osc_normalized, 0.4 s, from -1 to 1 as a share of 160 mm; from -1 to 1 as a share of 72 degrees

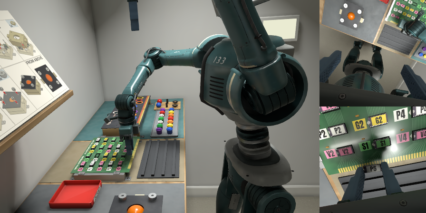R 424 -194 933, 0 1 -100, -14 -99 -1, 31. L 353 0 1438, 0 0 -100, 0 -100 0, 110. Base. Camera 339 830 1482, -5 -94 -34, -100 7 -7

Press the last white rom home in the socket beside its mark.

[0.527, -0.173, -0.001, 0.000, 0.000, 0.000, 0.74, 0.000, 0.000, 0.000, 0.000, 0.000, 0.000, -1.00, 0.000, 0.000, 0.000]
